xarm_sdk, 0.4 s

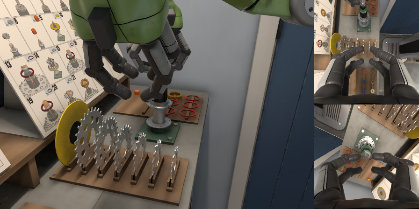R 525 -88 137, 0 0 -100, 88 48 0, 23, tips 18 -19 130, 18 19 131, -18 18 130, -18 -19 130. L 497 129 190, 0 -53 -85, -100 0 0, 12, tips 18 14 147, 18 -14 146, -18 -14 146, -18 14 146. Base. Camera 397 435 300, 22 -89 -41, -97 -24 2
right.set_servo_cartesian([524.6, -87.8, 137.4, -180.0, 0.2, 118.5])
right.set_gripper_position(152)
right.move_thumb(18.0, -19.2, 130.3)
right.move_index(18.4, 19.3, 130.7)
right.move_middle(-18.4, 18.4, 130.3)
right.move_ring(-18.4, -18.6, 130.4)
left.set_servo_cartesian([497.4, 128.9, 189.7, -179.9, -31.8, -89.9])
left.set_gripper_position(83)
left.move_thumb(18.4, 14.3, 146.5)
left.move_index(18.4, -14.0, 146.3)
left.move_middle(-18.4, -14.1, 146.3)
left.move_ring(-18.4, 14.1, 146.3)
base.move(0.0, 0.0, 0.0)

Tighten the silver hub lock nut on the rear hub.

right.set_servo_cartesian([533.2, -73.0, 137.5, -179.9, 0.1, 175.6])
right.set_gripper_position(150)
right.move_thumb(18.0, -19.8, 130.3)
right.move_index(18.4, 19.2, 130.7)
right.move_middle(-18.4, 18.6, 130.4)
right.move_ring(-18.4, -18.4, 129.8)
left.set_servo_cartesian([497.3, 129.0, 189.7, -179.9, -31.9, -89.9])
left.move_thumb(18.4, 14.2, 146.5)
left.move_index(18.4, -14.2, 146.4)
left.move_middle(-18.4, -14.3, 146.4)
left.move_ring(-18.4, 14.2, 146.4)
base.move(0.0, -0.2, 0.0)
